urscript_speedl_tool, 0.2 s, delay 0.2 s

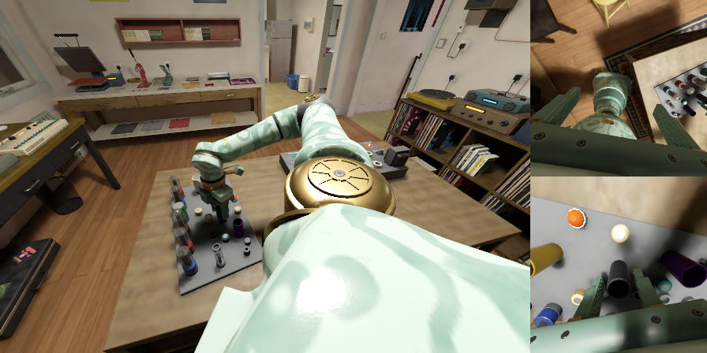R -148 489 427, -1 100 0, 76 0 -65, 44. L -346 169 21, 0 100 0, 31 0 95, 110. Base. Head -72 39. Camera 545, 0 63 78, 100 0 0

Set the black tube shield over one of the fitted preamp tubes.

speedl(in_tool([0.003, -0.002, 0.004, 0.01, 0.00, 0.00]), a=5) # right
rq_move(255) # right
speedl(in_tool([0.000, 0.000, 0.000, 0.00, 0.00, 0.00]), a=5) # left
rq_move(0) # left
set_base([0.000, 0.000, 0.00])
set_head([0.00, 0.00])
